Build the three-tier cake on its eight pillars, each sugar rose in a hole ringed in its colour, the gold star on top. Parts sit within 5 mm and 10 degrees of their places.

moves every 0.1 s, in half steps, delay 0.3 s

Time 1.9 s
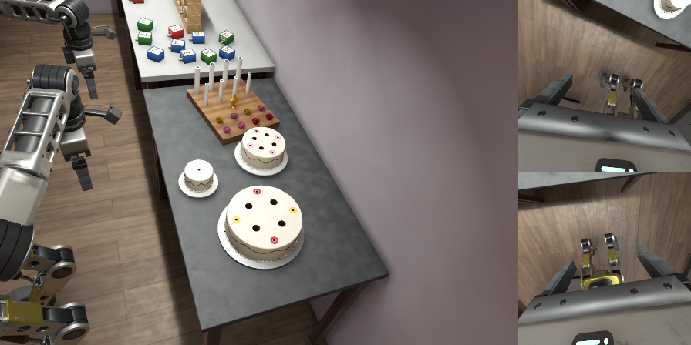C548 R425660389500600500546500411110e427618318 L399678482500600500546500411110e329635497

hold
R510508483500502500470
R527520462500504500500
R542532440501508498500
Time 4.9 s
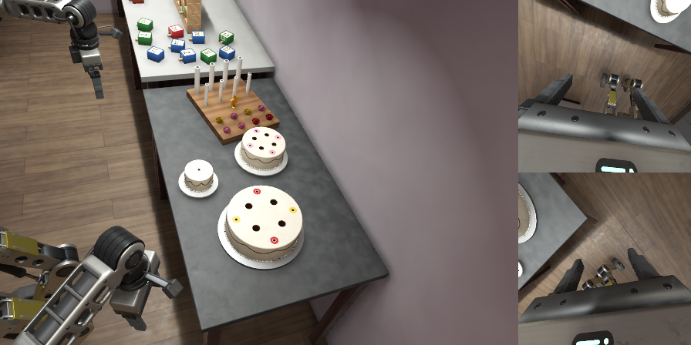C548 R473692330514599498485500401080e427661276 L407678485500600500544500410110e340635501

B563499479
R500500500 B567499477
B569498476
B570498476
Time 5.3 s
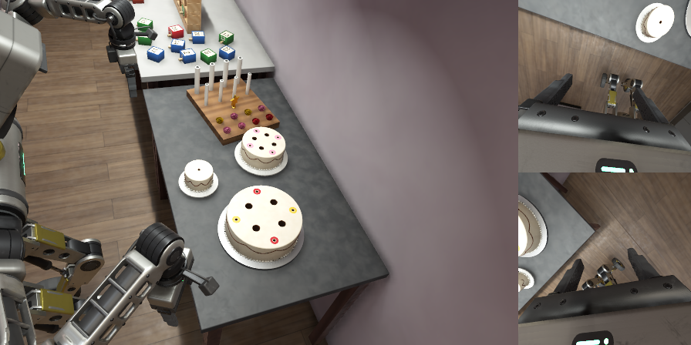C548 R491692333514599497480500402080e443661282 L433678491500600500540500408110e369635511

L501500498 B568498477
B566499478
B562499479
B557499481
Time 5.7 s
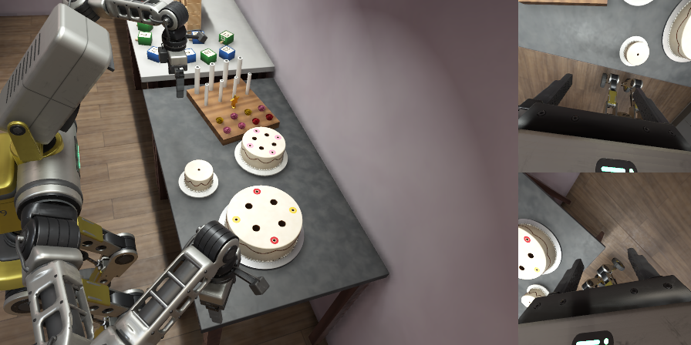C548 R514692335514599496473500404080e463661288 L468678497500600500533500406110e405635522

R500500500 B549499484
B541500486
B533500489
B523500492
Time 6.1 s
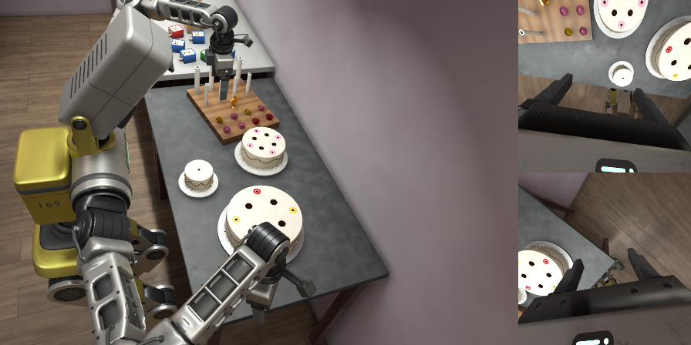C548 R535692336513599496468500405080e480661292 L498678500500600500527500404110e436635528

B513500496
L496498501
hold
hold
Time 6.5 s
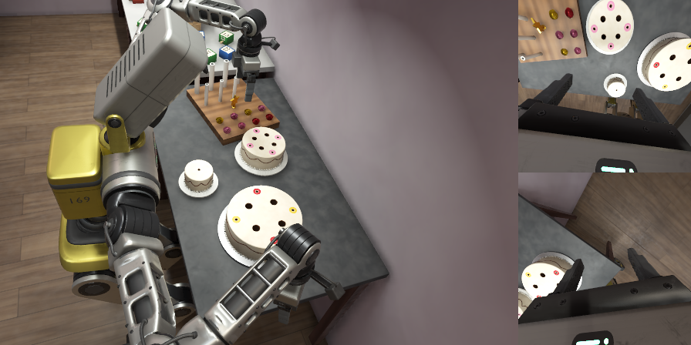C548 R545693336513599495465500406080e487661293 L513678501499600500525500403110e449635531

hold
hold
E507501
E530505
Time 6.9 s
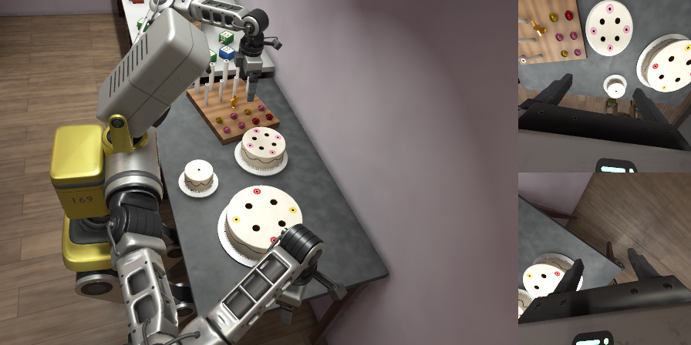C548 R545692336513599495465500406080e487661293 L513678501500600500524500403110e448635531

E562509
E592514
E607516
E602516
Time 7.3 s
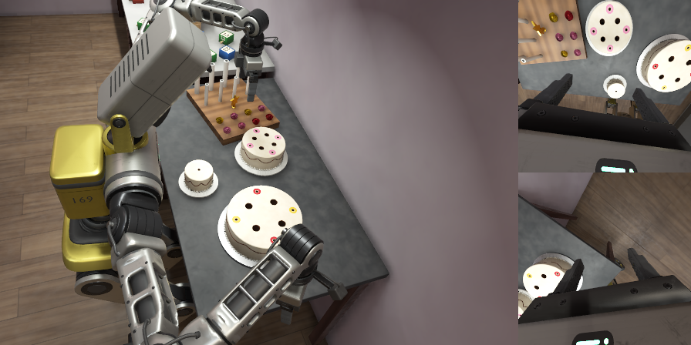C548 R545692336513599495465500406080e487661293 L513678501500600500524500403110e449635531

E576512
hold
hold
hold
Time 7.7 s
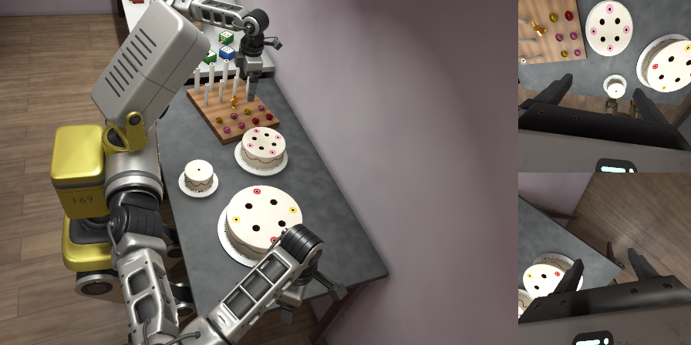C548 R545692336513599495465500406080e487661293 L513678501500600500524500403110e449635531

hold
hold
hold
hold
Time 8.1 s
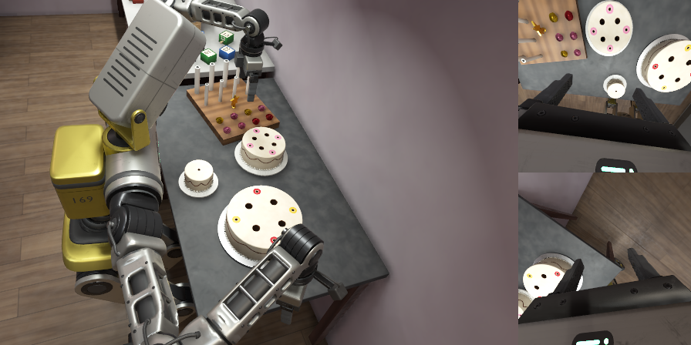C548 R545692336513599495465500406080e487661293 L513678501500600500524500403110e449635531

R500510500 L491516517500498500460
R500522500 L484534535501496499460
R500526500 L475552555503490497460
R500522500 L469564566504482493473
L466570569507474490500
R499504501 L468570567509470489500
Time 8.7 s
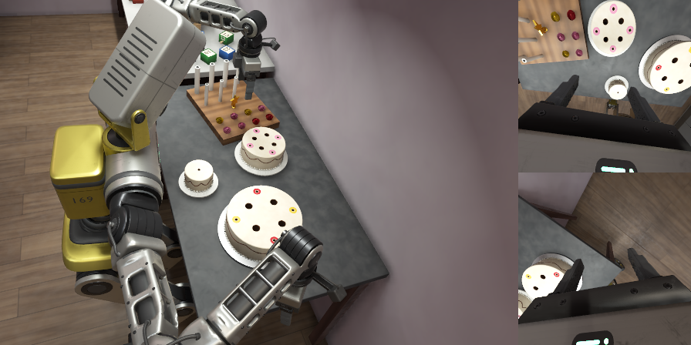C548 R545695336513599495465500406080e486663293 L511683506501600501527501404070e444641535

L472566563510466487500
L475564558510466487500
L476562553510466487500e457568510
L478562552509466489500
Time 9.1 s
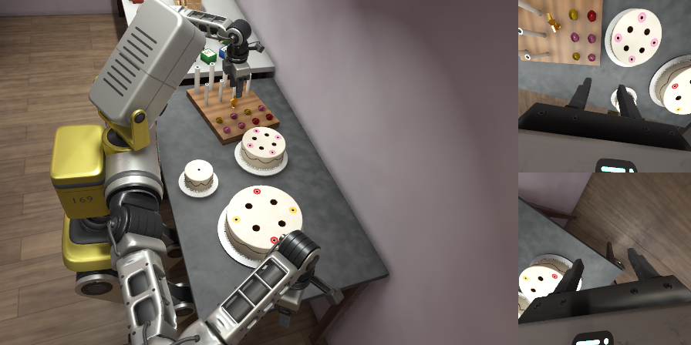C548 R545698336513599495465500406080e486664293 L503699522508599508548503412047e431655541

L478566549509466489500
L479570548510466487500
L479580545510466487500
L481588543509468489500
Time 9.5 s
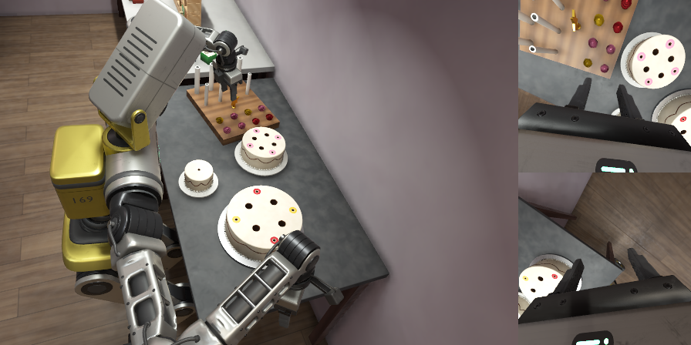C548 R545698336513599495465500406080e486664293 L499711532513598516566503425047e422668543

L484594535507474490500
L490592527506480492500
L493576515504488496500
L497556506503494497500
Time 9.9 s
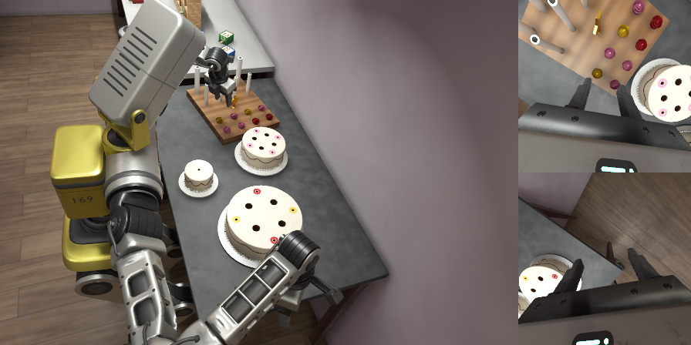C548 R545698336513599495465500406080e486664293 L495729541516595526582501443047e415676542

L500530500
hold
hold
hold
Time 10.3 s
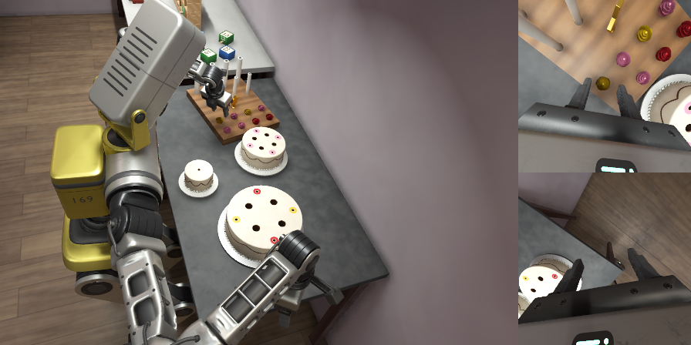C548 R545698336513599495465500406080e486664293 L494743544517594530587500450047e415676542

hold
L500516500
L500532500
L499538501
L500534500
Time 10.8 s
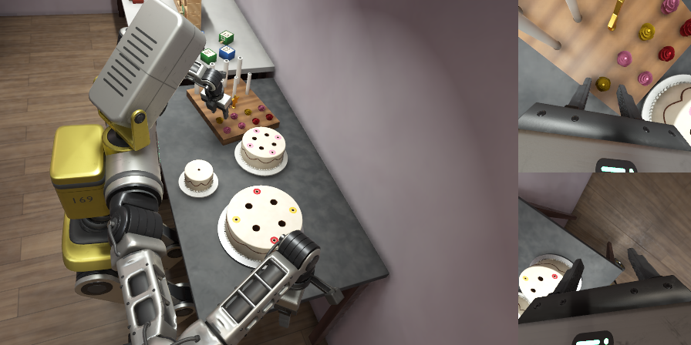C548 R545698336513599495465500406080e486664293 L494744544517594530587500450047e416676542

L500520500
hold
hold
L500500500500500500480
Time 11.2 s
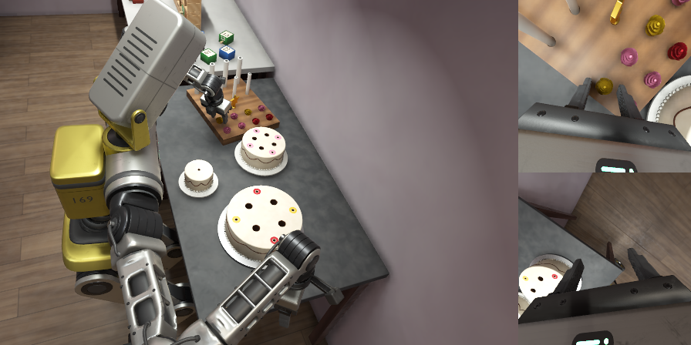C548 R545698336513599495465500406080e486664293 L494751544517594530587500450047e418675542

hold
hold
hold
L500496500
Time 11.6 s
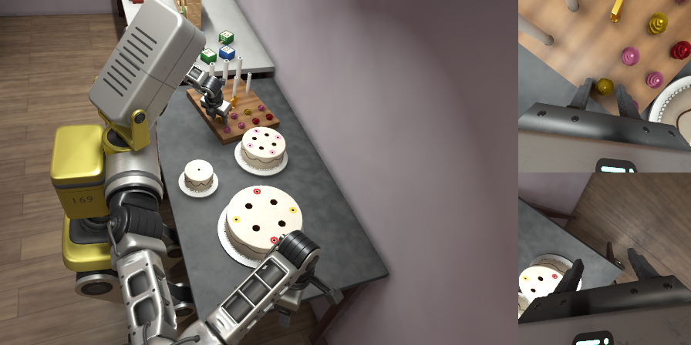C548 R545698336513599495465500406080e486664293 L494752544517594530587500450029e418675542

L500478500
L500456500
L500440500
L503438494
L516448473
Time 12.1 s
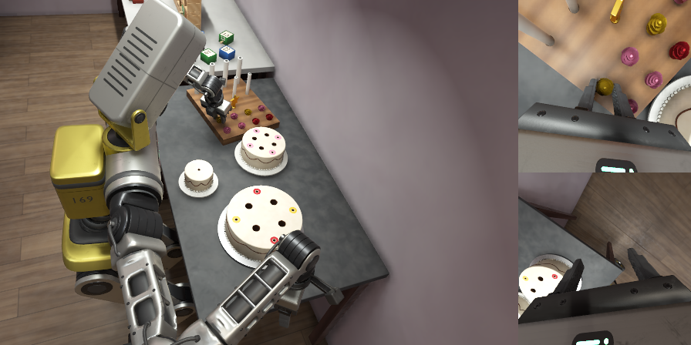C548 R545698336513599495465500406080e486664293 L494749544517594530587500450029e416675542

L531460448500504500500
L545466426500510500500e566470511
L554472412500516500500e583470509
L558476402499522501500
